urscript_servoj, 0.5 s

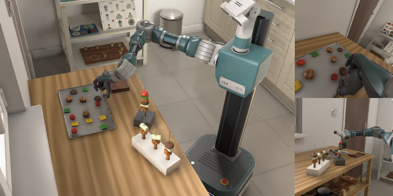R joints 119 78 -123 108 51 -94 134, 498 -492 816, 34 -8 -93, -15 -99 3, 29, tips 16 17 107, 16 77 108, 6 44 74, -10 41 66, -22 39 60. Torso joints 493. Base. Camera 1335 469 1820, -61 -48 -63, -63 77 2
servoj([2.0724, 1.3696, -2.1462, 1.8788, 0.8942, -1.6320, 2.3331])
rq_move(179)
set_thumb([0.016, 0.017, 0.107])
set_index([0.016, 0.077, 0.108])
set_middle([0.006, 0.044, 0.074])
set_ring([-0.010, 0.041, 0.066])
set_little([-0.022, 0.039, 0.060])
set_torso([0.493])
set_base([0.000, 0.000, 0.0000])

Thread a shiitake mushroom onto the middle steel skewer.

servoj([2.0079, 1.3968, -2.1414, 1.8454, 0.8548, -1.5658, 2.3471])
set_thumb([0.016, 0.016, 0.107])
set_ring([-0.010, 0.040, 0.066])
set_little([-0.021, 0.039, 0.059])
set_base([0.000, 0.000, 0.0001])
